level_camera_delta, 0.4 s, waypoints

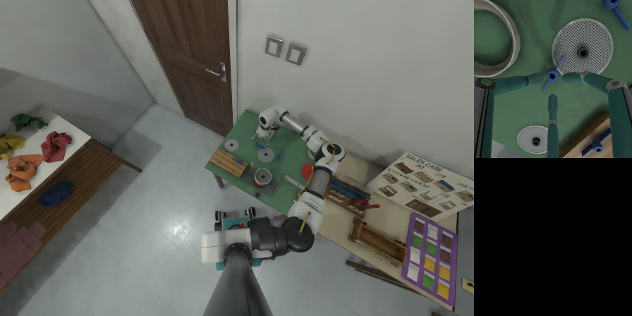R 166 995 544, 0 100 0, -40 0 -91, 33, tips 0 -23 200, 20 12 200, -20 11 199. Base. Camera 1080, 0 92 39, 100 0 0

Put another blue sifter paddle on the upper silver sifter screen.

R500545501500500500499t500500500i500500500m500500500 B500500500
